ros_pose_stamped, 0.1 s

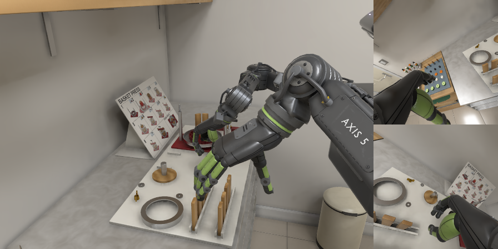R 474 -177 159, -1 -1 -100, 91 -42 0, 22, tips 15 28 124, 24 65 126, 6 66 125, -10 40 66, -21 39 59. L 405 248 317, -1 -1 -100, -100 -1 1, 96, tips 15 12 123, 21 -106 124, 4 -106 125, -13 -107 122, -28 -104 102. Base. Camera 436 693 626, 10 -92 -39, -99 -10 -4
right_pose: {position: {x: 0.4744, y: -0.1771, z: 0.1588}, orientation: {x: 0.842, y: 0.539, z: -0.005, w: 0.002}}
right_gripper: {position: 0.0222}
right_thumb: {thumb_x: 0.0148, thumb_y: 0.0282, thumb_z: 0.1240}
right_index: {index_x: 0.0236, index_y: 0.0652, index_z: 0.1257}
right_middle: {middle_x: 0.0058, middle_y: 0.0658, middle_z: 0.1253}
right_ring: {ring_x: -0.0097, ring_y: 0.0404, ring_z: 0.0656}
right_little: {little_x: -0.0211, little_y: 0.0393, little_z: 0.0593}
left_pose: {position: {x: 0.4048, y: 0.2479, z: 0.3171}, orientation: {x: 0.710, y: -0.704, z: 0.001, w: 0.005}}
left_gripper: {position: 0.0960}
left_thumb: {thumb_x: 0.0151, thumb_y: 0.0120, thumb_z: 0.1231}
left_index: {index_x: 0.0211, index_y: -0.1056, index_z: 0.1242}
left_middle: {middle_x: 0.0040, middle_y: -0.1062, middle_z: 0.1253}
left_ring: {ring_x: -0.0125, ring_y: -0.1069, ring_z: 0.1215}
left_little: {little_x: -0.0281, little_y: -0.1044, little_z: 0.1022}
base: {forward: 0.0000, left: 0.0000, turn_left: 0.000}

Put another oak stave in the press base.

right_pose: {position: {x: 0.4731, y: -0.1344, z: 0.1458}, orientation: {x: 0.800, y: 0.600, z: -0.002, w: -0.002}}
right_gripper: {position: 0.0219}
right_thumb: {thumb_x: 0.0154, thumb_y: 0.0288, thumb_z: 0.1240}
right_index: {index_x: 0.0236, index_y: 0.0651, index_z: 0.1257}
right_ring: {ring_x: -0.0098, ring_y: 0.0406, ring_z: 0.0656}
right_little: {little_x: -0.0211, little_y: 0.0396, little_z: 0.0590}
left_pose: {position: {x: 0.4048, y: 0.2482, z: 0.3176}, orientation: {x: 0.710, y: -0.704, z: 0.001, w: 0.004}}
